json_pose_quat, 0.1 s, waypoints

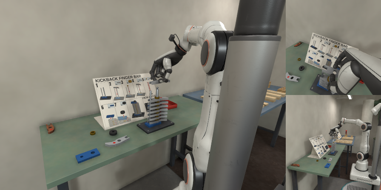R 498 -146 260, -5 34 -94, 100 1 -5, 12, tips 24 43 154, 25 89 156, 9 64 89, -15 61 79, -31 60 72. Base. Camera -156 380 451, 79 -53 -30, -55 -84 2
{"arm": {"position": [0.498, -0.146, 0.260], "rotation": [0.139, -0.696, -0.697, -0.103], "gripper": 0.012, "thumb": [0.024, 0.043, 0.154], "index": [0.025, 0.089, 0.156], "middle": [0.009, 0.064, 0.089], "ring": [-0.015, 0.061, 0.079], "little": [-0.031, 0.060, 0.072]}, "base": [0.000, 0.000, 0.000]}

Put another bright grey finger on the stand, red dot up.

{"arm": {"position": [0.496, -0.140, 0.238], "rotation": [0.133, -0.702, -0.693, -0.101], "gripper": 0.000, "thumb": [0.025, 0.060, 0.147], "index": [0.028, 0.073, 0.147], "ring": [-0.015, 0.062, 0.079], "little": [-0.030, 0.059, 0.073]}}
